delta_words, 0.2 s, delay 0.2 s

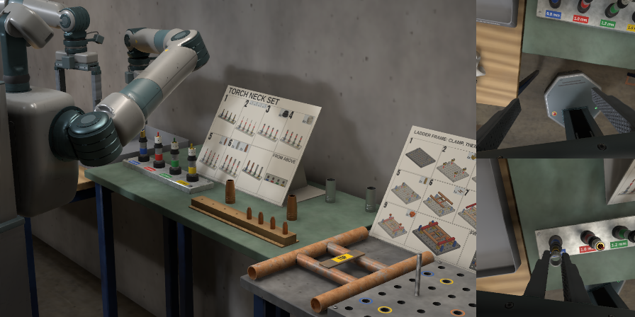R -313 600 2434, 0 100 0, 38 0 -93, 20. L -472 516 2253, 0 100 0, 83 0 -55, 128. Base. Camera 757, 0 29 96, 100 1 0

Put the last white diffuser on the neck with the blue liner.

R down 35 near 1 tipaway 0 close 4 L right 0 B500500500
